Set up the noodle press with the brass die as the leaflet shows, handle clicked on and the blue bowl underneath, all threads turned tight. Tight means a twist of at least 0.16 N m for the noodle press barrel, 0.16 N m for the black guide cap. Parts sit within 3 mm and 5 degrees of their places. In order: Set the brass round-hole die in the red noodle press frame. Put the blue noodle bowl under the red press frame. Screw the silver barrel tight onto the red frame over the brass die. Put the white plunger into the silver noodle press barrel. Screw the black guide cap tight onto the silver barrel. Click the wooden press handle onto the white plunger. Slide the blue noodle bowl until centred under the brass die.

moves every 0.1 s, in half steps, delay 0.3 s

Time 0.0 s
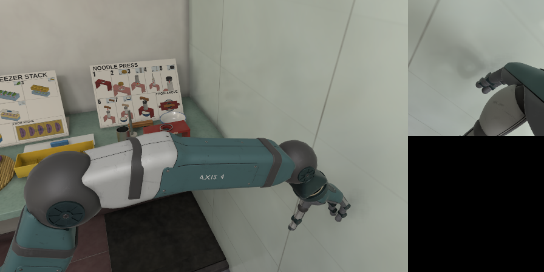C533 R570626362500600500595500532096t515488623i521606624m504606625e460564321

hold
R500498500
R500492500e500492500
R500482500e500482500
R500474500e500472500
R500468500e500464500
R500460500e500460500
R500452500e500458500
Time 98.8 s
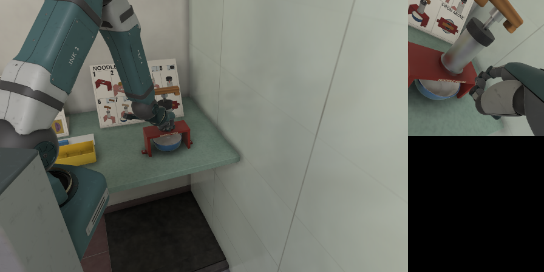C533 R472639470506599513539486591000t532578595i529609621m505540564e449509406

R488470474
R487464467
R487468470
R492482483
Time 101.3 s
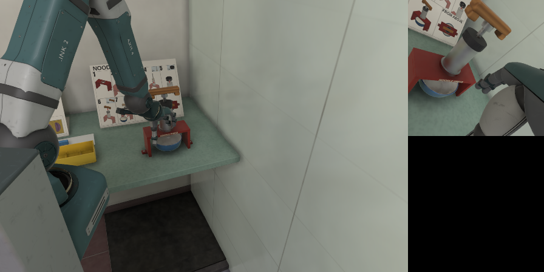C533 R470632464506599513539486591096t516488623i521603625m504607625e446502399

hold
hold
hold
hold
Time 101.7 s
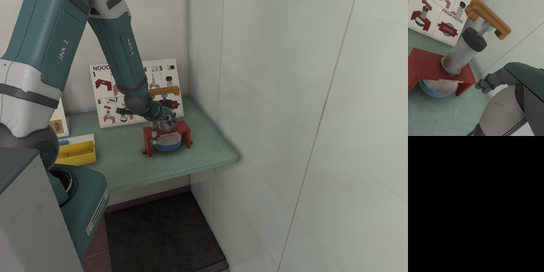C533 R470632464506599513539486591096t516488623i521603625m504607625e446502399

done
